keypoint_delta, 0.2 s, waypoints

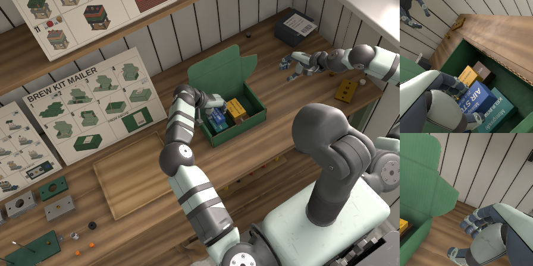R 170 1001 813, -52 85 -5, -34 -15 93, 35, tips 12 16 104, 18 63 106, 4 63 105, -10 63 102. L -79 1104 729, -1 100 0, -88 -1 -47, 29, tips 13 -18 104, 17 -59 105, 4 -60 105, -11 -59 102. Base. Camera 2030, -11 85 51, 99 13 0

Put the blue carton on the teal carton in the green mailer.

R499499500499500503502501495t500500500i500500500m500499500r500498500 L500534501514500508487500495t502474491i500515496m500507498r501505499 B500500500
